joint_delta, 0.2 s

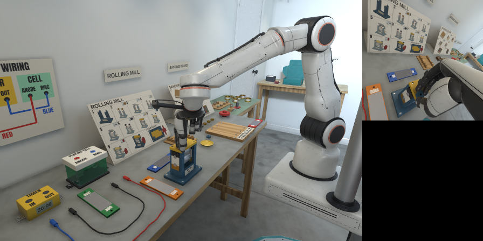R joints -60 16 100 -68 93 90, 443 370 161, 5 -2 -100, 72 -69 5, 12, tips 20 50 176, 35 82 178, 9 84 177, -14 58 83, -30 57 75. Torso joints 498. Base. Camera -59 928 527, 63 -70 -33, -74 -67 0

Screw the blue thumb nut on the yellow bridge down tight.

R504533454495574518488t506543480i494477490m498479489r499501497l500501498 B500500500
